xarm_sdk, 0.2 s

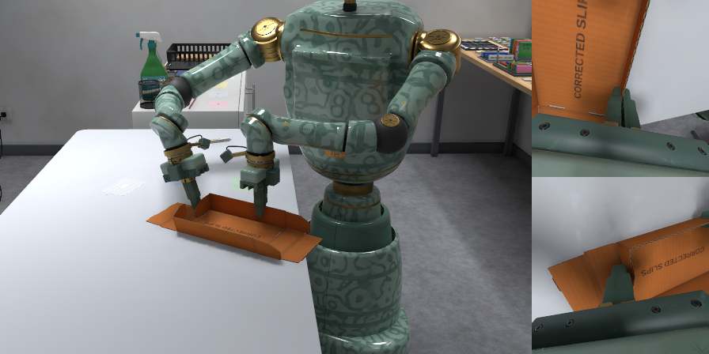R 525 -216 789, 0 34 -94, 0 94 34, 0. L 490 -53 794, 0 0 -100, -100 1 0, 1. Base. Camera 1641 591 1405, -81 -45 -37, -48 88 0
right.set_servo_cartesian([525.4, -216.0, 789.3, 160.2, -0.3, 180.0])
right.set_gripper_position(0)
left.set_servo_cartesian([490.1, -53.5, 793.5, 179.9, 0.2, -90.7])
left.set_gripper_position(10)
base.move(0.0, 0.0, 0.0)

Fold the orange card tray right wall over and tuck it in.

right.set_servo_cartesian([525.7, -215.4, 789.0, 160.2, -0.3, 180.0])
left.set_servo_cartesian([490.6, -53.0, 791.8, 180.0, 0.1, -90.7])
left.set_gripper_position(0)
